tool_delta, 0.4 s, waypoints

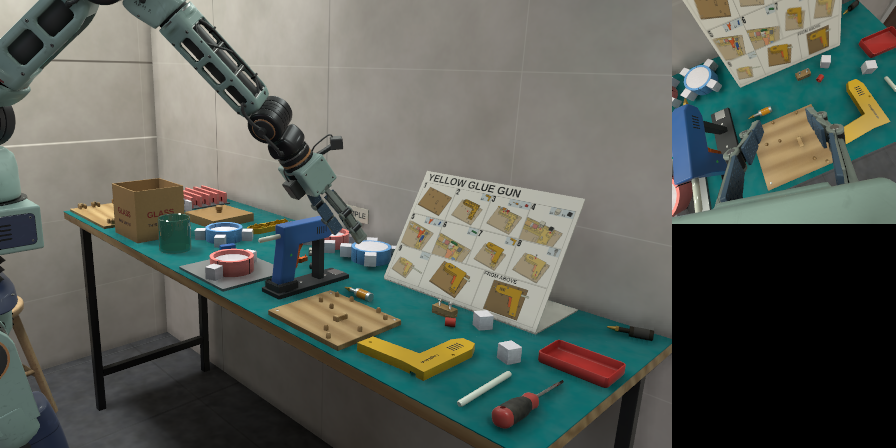R 27 320 1162, 51 81 29, 54 -4 -84, 76. Base. Camera 520, 1 26 97, 100 -2 0

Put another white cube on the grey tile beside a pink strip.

R481586533493510511504 B500500500
